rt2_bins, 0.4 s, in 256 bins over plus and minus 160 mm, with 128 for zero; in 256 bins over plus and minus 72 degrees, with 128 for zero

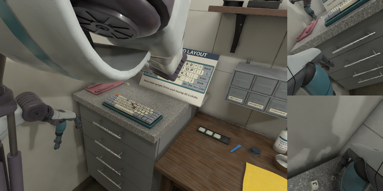R 894 171 885, 14 3 -99, 96 24 15, 9, tips 24 38 133, 26 79 135, 9 54 93. L 291 200 782, 2 2 -100, -100 1 -2, 119, tips 22 14 152, 30 -130 154, 6 -130 154. Base. Camera -162 -305 1332, 84 28 -47, 35 -93 7

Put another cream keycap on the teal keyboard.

0 128 128 120 128 127 128 255 128 131 128 129 122 128 128 128 128 128 128 128 128 128 128 0 128 128 128 128 128 128 128 128 128 128 128 128
